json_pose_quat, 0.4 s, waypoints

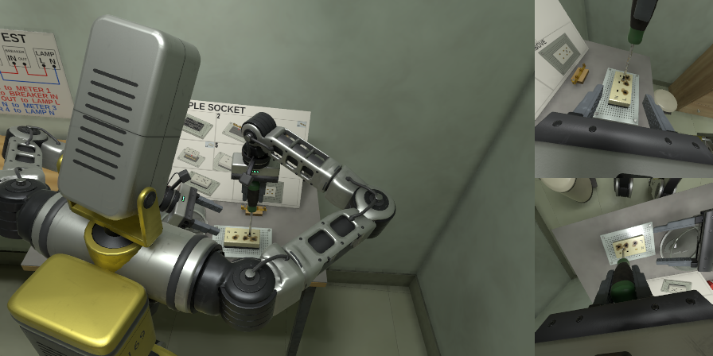R 399 -98 195, 1 1 -100, -33 95 1, 29. L 366 -11 99, 30 -83 -47, -94 -34 0, 70. Base. Camera -283 -329 925, 71 20 -68, 35 -93 8
{"right": {"position": [0.399, -0.098, 0.195], "rotation": [0.004, -0.165, 0.986, 0.004], "gripper": 0.029}, "left": {"position": [0.366, -0.011, 0.099], "rotation": [0.295, 0.703, -0.491, 0.421], "gripper": 0.070}, "base": [0.000, 0.000, 0.000]}

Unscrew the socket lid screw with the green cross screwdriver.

{"right": {"position": [0.399, -0.098, 0.192], "rotation": [0.003, -0.612, 0.791, 0.006], "gripper": 0.000}, "left": {"rotation": [0.295, 0.703, -0.492, 0.420]}}
